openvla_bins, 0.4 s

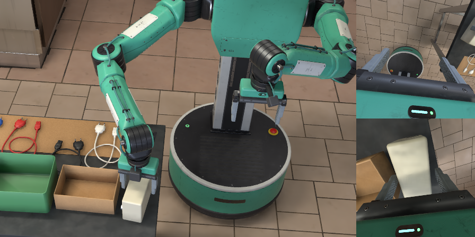R -118 206 1595, -4 72 70, 98 17 -12, 82. L 214 -2 1458, -5 72 70, -100 -7 0, 110. Camera 1336, 5 -72 -69

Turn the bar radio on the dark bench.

128 128 128 127 128 128 46 128 128 128 128 128 128 255
